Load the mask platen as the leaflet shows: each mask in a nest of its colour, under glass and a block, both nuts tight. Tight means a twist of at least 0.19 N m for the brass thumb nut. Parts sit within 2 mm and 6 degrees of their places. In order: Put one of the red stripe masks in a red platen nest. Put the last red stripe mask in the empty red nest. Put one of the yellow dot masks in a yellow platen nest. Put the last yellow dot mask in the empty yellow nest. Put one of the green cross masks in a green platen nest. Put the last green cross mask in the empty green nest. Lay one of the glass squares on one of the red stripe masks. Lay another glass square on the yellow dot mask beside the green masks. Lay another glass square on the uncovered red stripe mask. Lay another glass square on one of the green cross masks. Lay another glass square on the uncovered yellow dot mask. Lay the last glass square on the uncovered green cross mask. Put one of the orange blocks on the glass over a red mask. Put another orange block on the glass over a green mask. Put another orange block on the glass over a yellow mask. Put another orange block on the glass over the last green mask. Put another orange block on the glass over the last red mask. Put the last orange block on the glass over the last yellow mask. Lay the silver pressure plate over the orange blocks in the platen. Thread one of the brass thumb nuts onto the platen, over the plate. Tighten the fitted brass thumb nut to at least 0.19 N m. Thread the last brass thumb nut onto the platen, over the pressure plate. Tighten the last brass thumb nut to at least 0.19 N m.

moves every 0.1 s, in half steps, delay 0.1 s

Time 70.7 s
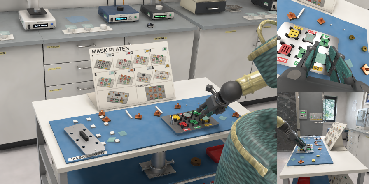C527 R589727643473577558590500543029e714633618

R500508498
R500504498
R498502500500502500510e500506504
R500500500500502500506
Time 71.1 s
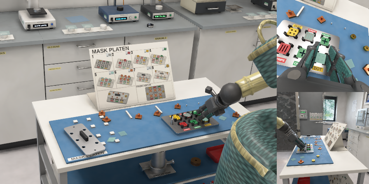C527 R589729643473577558590500543029e714633619

R500500500
hold
hold
hold
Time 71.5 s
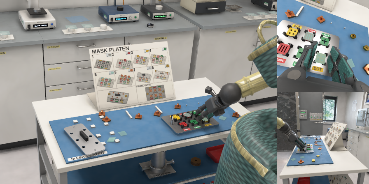C527 R589729643473577558591500542039e714634619

hold
hold
hold
hold
R500482498
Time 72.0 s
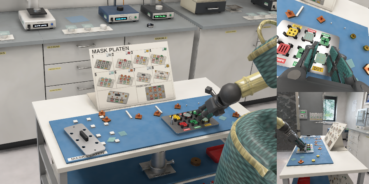C527 R589729643473577558591500542035e714634619

R508464499500504500500
R536464502500522500500
R566476504500540500519e527496482
R589492506500554500500e529508486
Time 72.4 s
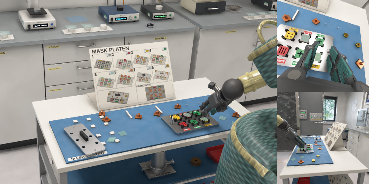C527 R597723644482577562596500528036e718632615

R601502509500560500500e525512488
R595510508500558498500e520512493
R584512504500554498500e514512497
R570516503500546498500
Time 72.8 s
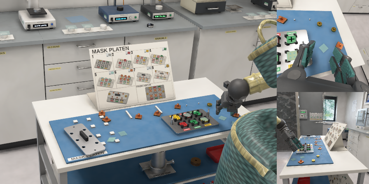C527 R615724645505577564600501491054e724634613

R558518504500538498500
R542520503500530498500
R530518500500522498500
R516514499
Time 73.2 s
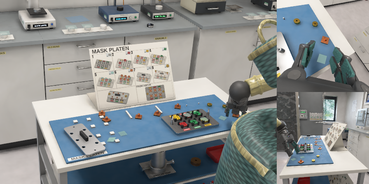C527 R627728646521577560594500466054e726637613

R506510500
R502504500502502500500
hold
R498500498500500500500
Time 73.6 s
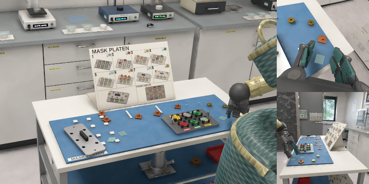C527 R628729646523576560593500463054e725637614

hold
R500502500500500500485
R500512500
R500524498e493510509
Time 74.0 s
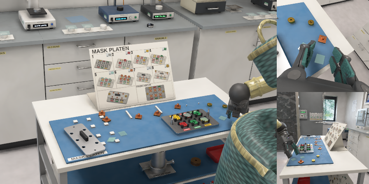C527 R628730646523576560593500463045e725637614

R498524498498500498500e491512511
R498518500
R500512500500500500500
R500506498
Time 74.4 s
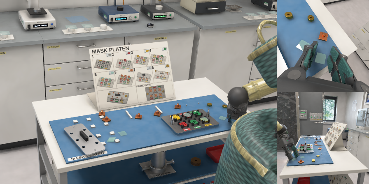C527 R628735646524577559593499463039e723639616

hold
R500504498
R500504498500500500481
hold
hold
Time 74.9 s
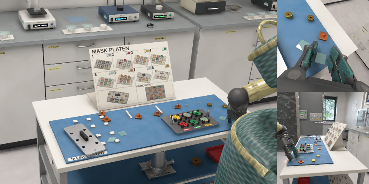C527 R628735646524576560593499463039e723639616

hold
hold
hold
R496488500
R490472499
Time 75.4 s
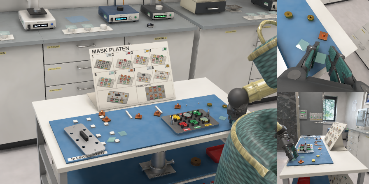C527 R628735646524576560593499463029e723639616

R467462492500488500500
R441464486500476500500e474474506
R421468481500470500500e459472513
R413472482500466500500e451468513
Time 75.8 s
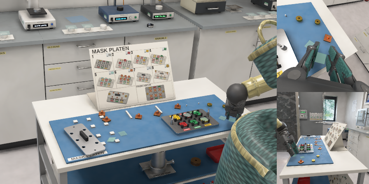C527 R619728644517577562597499474029e717633617

R406476480500464502500e447468514
R404478478500464502500e447472516
R404482478500464502500e447474514
R406484480500464502500e449478511
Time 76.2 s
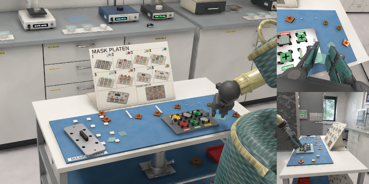C527 R602723640503576564600499496029e708627619

R406488478500464500500e447486516
R406492478500464500500
R412496480500466502500
R423498483500470502500e457496513
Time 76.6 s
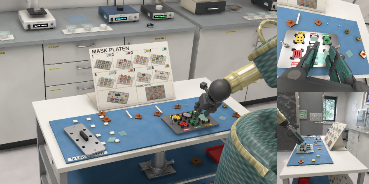C527 R581721635487577563597499522029e695623622

R437504484500476502500e463504515
R447512490498480502500e469506512
R461518493500486502500e479510513
R478520495500492500500
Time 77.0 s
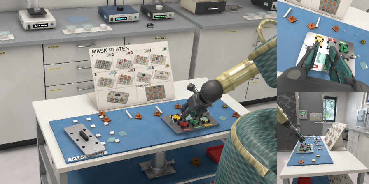C527 R566722632474577559591500541029e684622625

R492518497500496500500
R498510500
R500504500
hold
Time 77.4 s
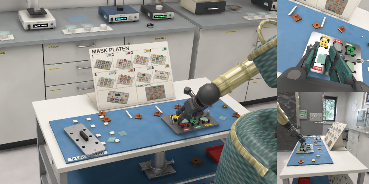C527 R564725631472577558590500543029e682624626

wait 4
R500500498
hold
R500500500
hold
hold
R500504498
R500506498
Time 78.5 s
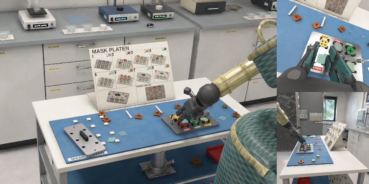C527 R564726631472577558590500543029e682624627

R498510500
R498510500
R500512500
R500510500
